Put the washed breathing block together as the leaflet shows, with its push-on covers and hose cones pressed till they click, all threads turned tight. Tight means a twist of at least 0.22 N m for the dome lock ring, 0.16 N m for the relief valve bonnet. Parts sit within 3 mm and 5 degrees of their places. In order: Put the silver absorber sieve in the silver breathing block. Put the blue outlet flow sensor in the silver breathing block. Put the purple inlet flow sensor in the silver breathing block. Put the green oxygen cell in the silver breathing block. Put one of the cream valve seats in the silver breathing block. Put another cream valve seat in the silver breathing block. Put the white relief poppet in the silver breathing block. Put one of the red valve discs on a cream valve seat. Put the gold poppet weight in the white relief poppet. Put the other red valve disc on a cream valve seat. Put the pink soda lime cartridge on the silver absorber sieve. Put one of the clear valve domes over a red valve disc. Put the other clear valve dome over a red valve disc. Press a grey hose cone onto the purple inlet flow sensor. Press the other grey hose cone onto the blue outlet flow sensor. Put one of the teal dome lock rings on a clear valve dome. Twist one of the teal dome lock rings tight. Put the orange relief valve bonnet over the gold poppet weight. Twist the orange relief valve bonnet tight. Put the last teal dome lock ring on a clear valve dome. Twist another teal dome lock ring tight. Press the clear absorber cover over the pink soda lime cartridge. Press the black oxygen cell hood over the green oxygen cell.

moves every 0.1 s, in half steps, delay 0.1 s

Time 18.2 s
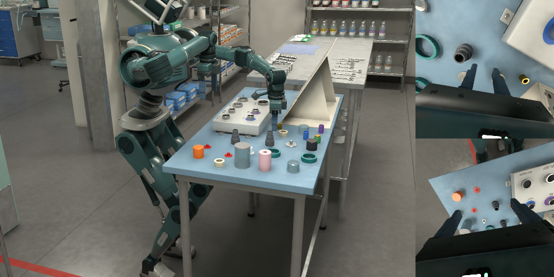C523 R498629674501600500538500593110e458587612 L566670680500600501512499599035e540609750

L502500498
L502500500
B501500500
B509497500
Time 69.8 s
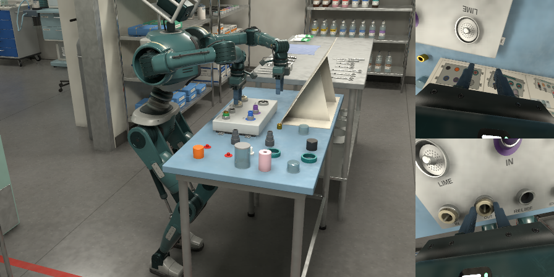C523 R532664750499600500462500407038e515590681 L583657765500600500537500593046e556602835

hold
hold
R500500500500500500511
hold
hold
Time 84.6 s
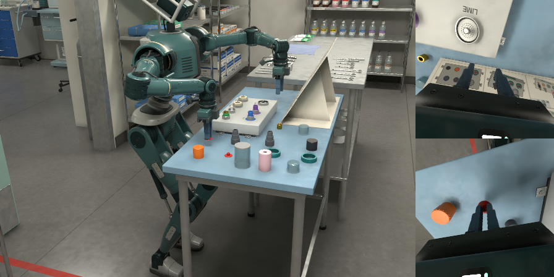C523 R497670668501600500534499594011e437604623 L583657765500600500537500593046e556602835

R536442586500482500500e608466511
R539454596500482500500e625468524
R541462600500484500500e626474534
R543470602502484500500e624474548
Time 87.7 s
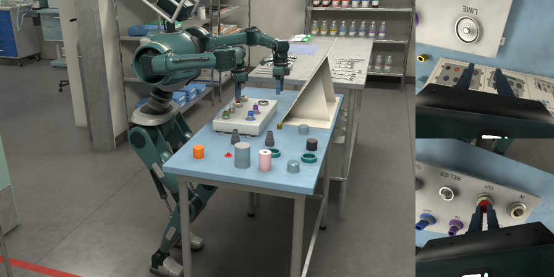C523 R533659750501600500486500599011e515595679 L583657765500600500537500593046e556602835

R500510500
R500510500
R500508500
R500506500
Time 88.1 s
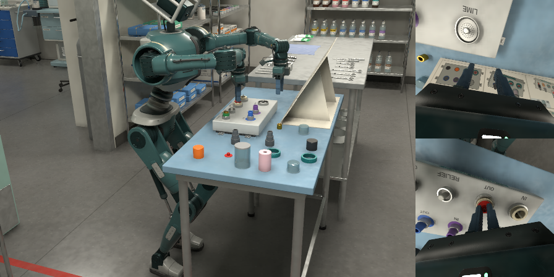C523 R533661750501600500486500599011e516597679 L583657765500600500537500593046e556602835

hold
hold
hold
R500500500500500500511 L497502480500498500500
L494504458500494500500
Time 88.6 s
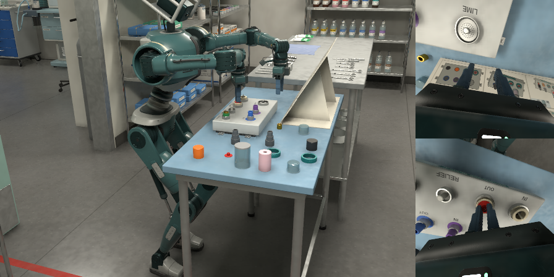C523 R533662750501600500486500599011e516597679 L583657765500600500537500593046e556602835

L493506434500490500500
R500496498 L490510415500486500500
R498478496 L487514401500486500500
R499460488500504500500 L487516395500484500500
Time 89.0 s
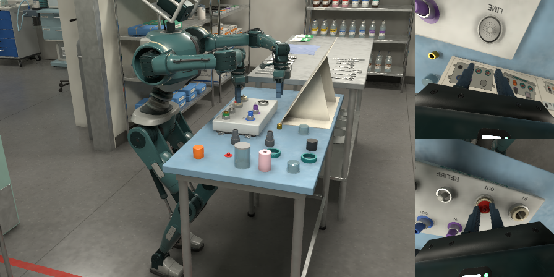C523 R533662750501600500486500599022e516597679 L581658751500600500531500595046e560602823

R494454458500514500500 L487518393500484500500
R490458421500524500514 L487520393500484500500
R487472393500530500500 L487522401500486500500
R484488381500534500500 L488522413500488498500
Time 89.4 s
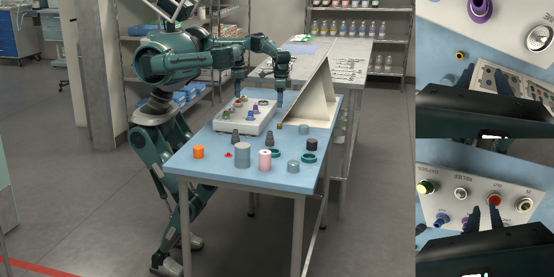C523 R531652741501600500496500600022e511592670 L578662728500600501519499598046e561605800

R484500377500536502500 L493520436500492498500
R484506377500534502500e423500406 L496520458500494500500
R482512377498534502500 L499520478
R482516375498536500500 L500520494
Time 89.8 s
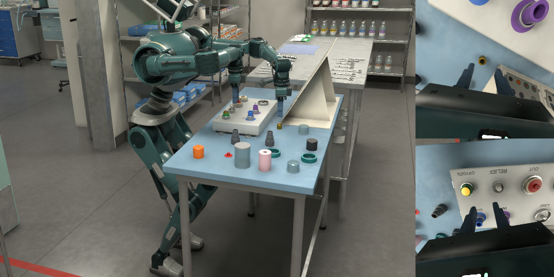C523 R527651714501600501522499598036e496591647 L576667713500600501512499599046e558607785

R482520375498536500500 L500514500
R484520377500534500500
R484522377500534502500e402514451 L500502500
R482524377498534502500
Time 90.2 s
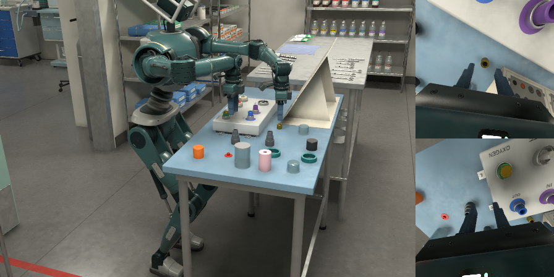C523 R523655688501600501547499588036e474595631 L576670712500600501512499599046e558609784

R482526379498534500500
R482528381500534500500
R483528389500532500500
R487526403498528500500
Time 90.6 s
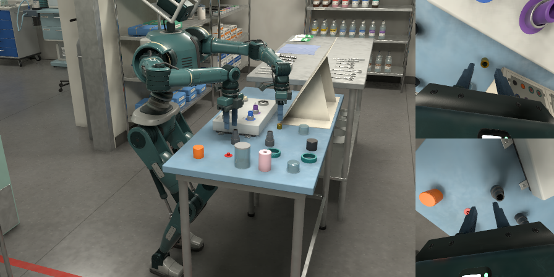C523 R518661661501600501569499573036e454599624 L576670712500600501512499599046e558609784

R490522425498518500500
R493518448498510500500
R495518474
R498518492
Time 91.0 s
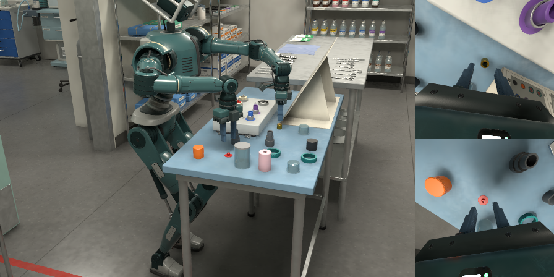C523 R516666644501600501579499561036e445602623 L576670712500600501512499599046e558609784

R502512500
R502506502
hold
hold
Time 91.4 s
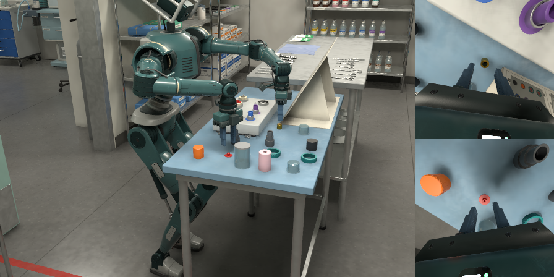C523 R515669643501600500579499561036e445603623 L576670712500600501512499599046e558609784

R500500500
hold
L500502500
L500510500
L500522500
L500532500
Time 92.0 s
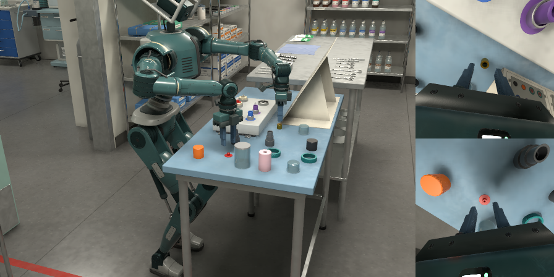C523 R515669643501600500579499561036e445603623 L576671712500600501512499599046e558609784

L502534500500500500488
L500530500
L500522500
L500514500
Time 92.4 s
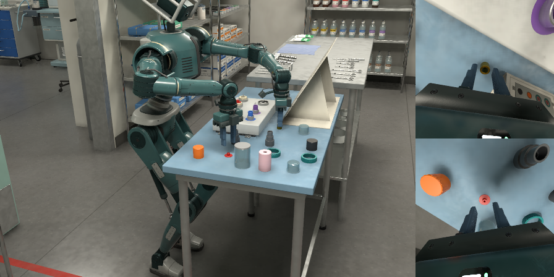C523 R515669643501600500579499561036e445603623 L576678712500600501512499599034e558613783

L500508500
hold
hold
L500500500500500500483
hold
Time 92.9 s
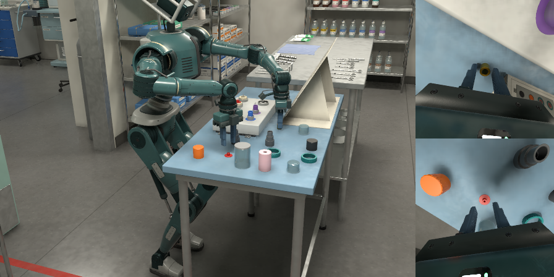C523 R515669643501600500579499561036e445603623 L577680712500600501512499599034e557614783

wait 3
L500500500500500500495
hold
hold
L498478500500502500500
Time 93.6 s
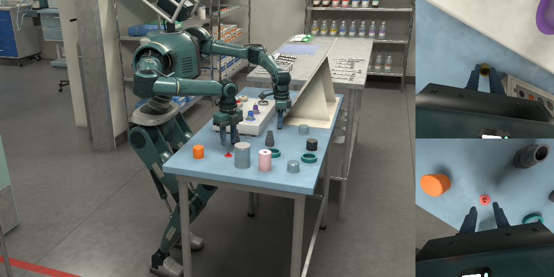C523 R515669643501600500579499561036e445603623 L577680712500600501512499599021e557614783

L496452502500504500500
L488424505500510500500
L473410511500520500500e509446522
L449406520500526500500
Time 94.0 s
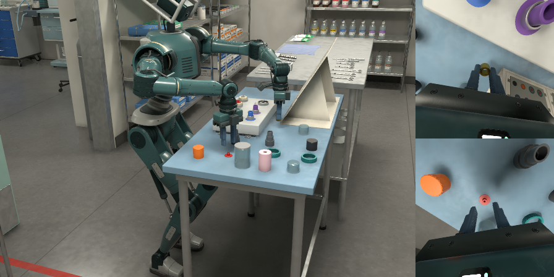C523 R516669643501600500579499561036e445603623 L574667713500600501518499598021e558609785

L427416528500526500500
L406436535500526500500
L394458539502528502500
L388478541502528502500
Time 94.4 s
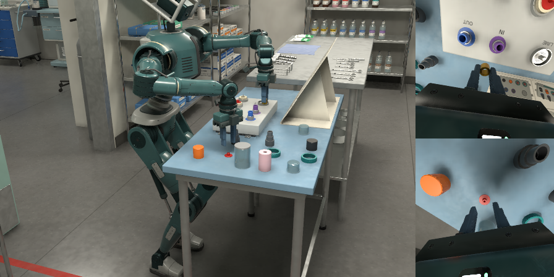C523 R515669643501600500579499561036e445603623 L557651719501600500537500593021e560599793

L386494542502526502500
L394506541502524502500
L406516535500522502500
L427520524500516502500
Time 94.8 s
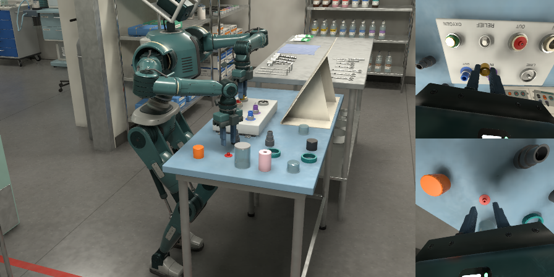C523 R515669643501600500579499561036e445603623 L534650728501600501555499584021e561597797

L449522518500510502500
L474522509
L492520502
L498514500
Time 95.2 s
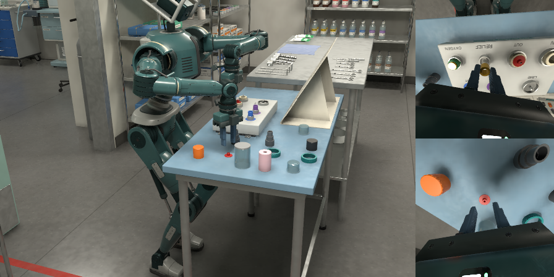C523 R515669643501600500579499561036e445603623 L525655731500600500560500580021e561600797

L500508500
hold
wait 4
L500502500
L500506498
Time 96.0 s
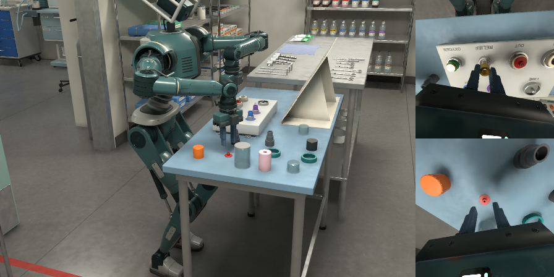C523 R515669643501600500579499561036e445603623 L525656731500600500560500580021e561601797

L500508498
L500510500
L500510500
L500510500
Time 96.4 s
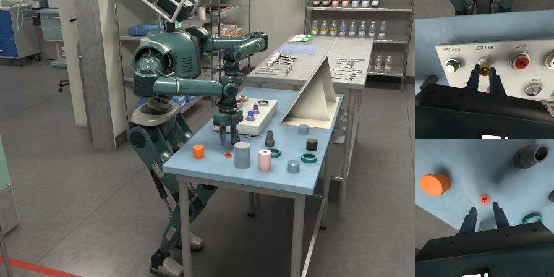C523 R515669643501600500579499561036e445603623 L525658731500600500560500580021e561602797

L500508500
L500508500
L500510500e500498500
L500510500
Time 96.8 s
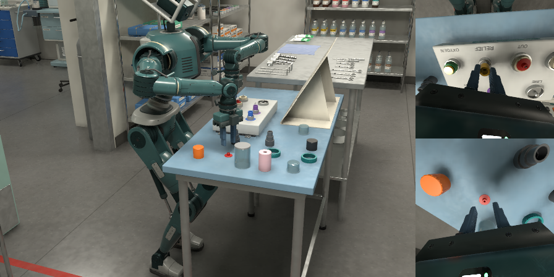C523 R515669643501600500579499561036e445603623 L525660731500600500560500580021e561603797

L500508500
R500500500 L500508500
L500510500
L500510500
